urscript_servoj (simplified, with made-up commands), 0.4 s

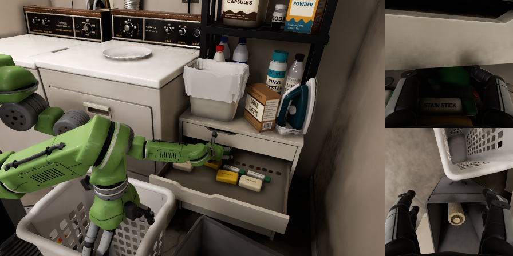R joints -14 81 31 5 110 160 44, 662 -51 773, 0 0 -100, 17 99 0, 126, tips 18 -74 147, 18 74 147, -18 74 147, -18 -74 147. L joints 21 70 -10 25 98 68 -24, 709 647 570, 19 89 -42, 98 -17 8, 37, tips 18 35 147, 18 -19 144, -18 -49 147, -18 51 147. Torso joints 265. Camera 912 -305 1249, -31 81 -51, 93 37 3
right: servoj([-0.2440, 1.4137, 0.5386, 0.0902, 1.9182, 2.7886, 0.7609])
right: rq_move(0)
right: set_thumb([0.018, -0.074, 0.147])
right: set_index([0.018, 0.074, 0.147])
right: set_middle([-0.018, 0.074, 0.147])
right: set_ring([-0.018, -0.074, 0.147])
left: servoj([0.3722, 1.2281, -0.1783, 0.4333, 1.7068, 1.1857, -0.4122])
left: rq_move(180)
left: set_thumb([0.018, 0.035, 0.147])
left: set_index([0.018, -0.019, 0.144])
left: set_middle([-0.018, -0.049, 0.147])
left: set_ring([-0.018, 0.051, 0.147])
set_torso([0.265])

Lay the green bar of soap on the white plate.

right: servoj([-0.2439, 1.4132, 0.5395, 0.0899, 1.9181, 2.7887, 0.7608])
left: servoj([0.3725, 1.2294, -0.1788, 0.4321, 1.7076, 1.1853, -0.4111])
left: rq_move(94)
left: set_thumb([0.018, 0.053, 0.147])
left: set_index([0.018, -0.044, 0.147])
left: set_middle([-0.018, -0.044, 0.147])
left: set_ring([-0.018, 0.047, 0.147])
